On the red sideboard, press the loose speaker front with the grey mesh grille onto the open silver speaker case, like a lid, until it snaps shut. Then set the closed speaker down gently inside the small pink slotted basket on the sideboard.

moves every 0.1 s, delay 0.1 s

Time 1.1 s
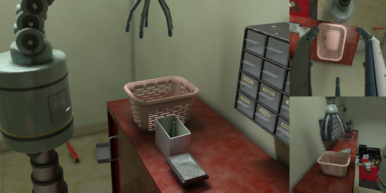C525 R505576573500600500542500591182t500400692i595469692m559581692r441581692l405469692e459483556

hold
R502503494500501500500t500506500i494502500m497495500r503495500l506502500
R504509485500503500500t500512500i489504500m493491500r507491500l511504500
R508516473500505500500t500506502i491503503m494492503r506492503l509503503
R511521462500508500500t500522504i469510505m480473505r520473505l531510505
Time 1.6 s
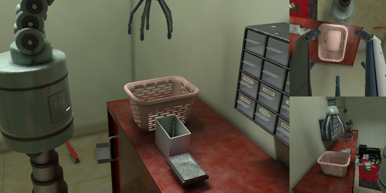C525 R506579569500600500544500590169t500409692i586472692m553573692r447573692l414472692e460483554

R513525455500509500500t500499499i499500499m499499499r501499499l501500499
R513527453500509499500t500495497
R513527453500510499500t500496499i503499498m502503498r498503498l497499498
R514527453499510500500t500500499i505499498m503504498r497504498l495499498
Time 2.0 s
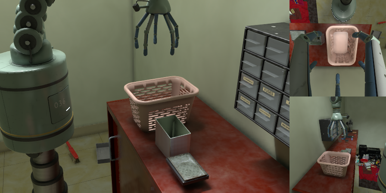C525 R511590550499600501555500583161t500411692i581474692m550569692r450569692l419474692e465488543

R514527453499509500500
R513528453499509499500
R513527452500510499500
R514527452500510499500
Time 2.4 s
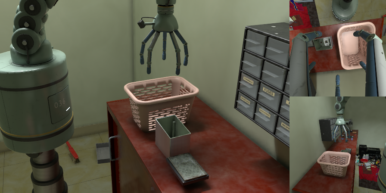C525 R517601530499600500567500574163t500412691i584473691m551571691r449571691l416473691e472495530

R514527453499509499500
R513528453499509499500
R513527454499509500500
R512528454499510500500
